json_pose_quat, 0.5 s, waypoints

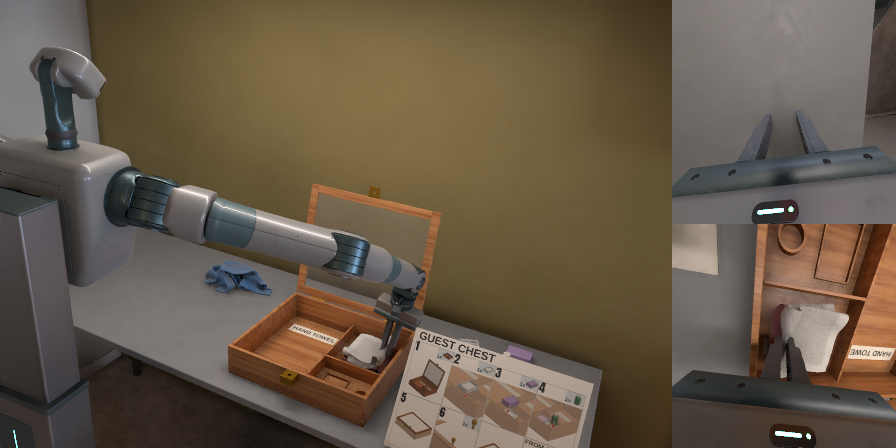R 520 -670 66, 1 17 -99, 8 98 17, 9. L 507 438 122, -1 0 -100, -100 8 1, 44. Base. Camera -888 -1053 1064, 86 35 -39, 40 -92 6
{"right": {"position": [0.520, -0.670, 0.066], "rotation": [0.000, -0.038, -0.996, -0.085], "gripper": 0.009}, "left": {"position": [0.507, 0.438, 0.122], "rotation": [0.001, 0.680, -0.733, -0.003], "gripper": 0.044}, "base": [0.000, 0.000, 0.000]}

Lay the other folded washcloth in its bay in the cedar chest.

{"right": {"position": [0.520, -0.670, 0.069], "gripper": 0.030}, "left": {"position": [0.508, 0.435, 0.121], "gripper": 0.030}}
